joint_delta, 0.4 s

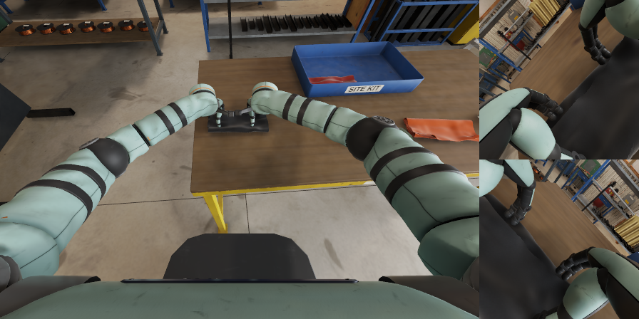R joints 68 23 -69 62 56 -63 76, 623 -45 20, 0 4 -100, 100 9 1, 60, tips 12 3 105, 18 76 105, 3 76 105. L joints 58 24 -53 68 49 -70 69, 619 77 20, 2 -4 -100, -100 8 -2, 60, tips 13 -3 104, 18 -76 106, 3 -76 105. Torso joints 306. Base. Head 0 55. Camera 99 0 559, 52 0 -86, 0 -100 0

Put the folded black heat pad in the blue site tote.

R497496499494495506499501t500500500i500500500m500500500 L499497498492496508497501t500500500i500500500m500500500 B500500500
